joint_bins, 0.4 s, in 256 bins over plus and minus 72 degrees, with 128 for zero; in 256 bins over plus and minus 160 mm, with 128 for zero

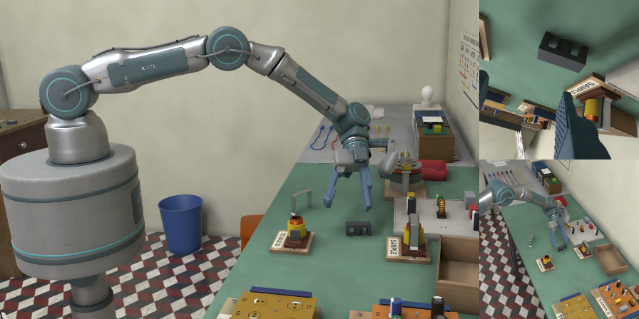R joints 4 73 56 127 -68 -57, 715 -237 82, -13 -73 -67, 99 -16 -2, 77. Torso joints 333. Camera 294 -1305 540, 11 95 -28, 99 -14 -6

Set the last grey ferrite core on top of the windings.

128 139 110 131 121 125 219 128
